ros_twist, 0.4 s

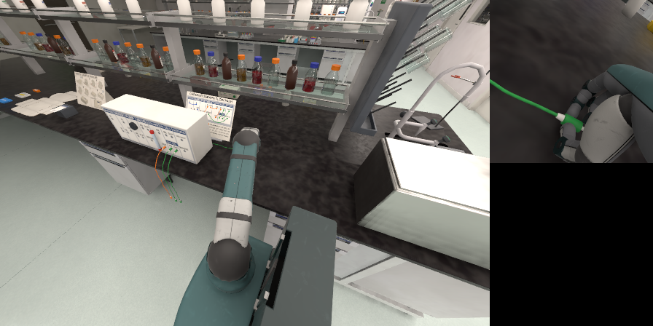R 290 -698 821, 20 0 -98, 3 -100 0, 1, tips 18 34 106, 20 56 108, 6 44 70. Base. Head -66 46. Camera -27 99 1595, 29 -64 -72, -91 -41 0

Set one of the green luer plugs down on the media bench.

twist: {linear: {x: 0.000, y: 0.000, z: 0.037}, angular: {x: 0.00, y: 0.00, z: 0.00}}
gripper: {position: 0.000}
thumb: {thumb_x: 0.000, thumb_y: -0.008, thumb_z: 0.003}
index: {index_x: -0.003, index_y: 0.006, index_z: 0.003}
middle: {middle_x: 0.000, middle_y: 0.000, middle_z: -0.007}
cmd_vel: {linear: {x: 0.000, y: 0.000}, angular: {z: 0.000}}
head: {pan: 0.00, tilt: 0.00}
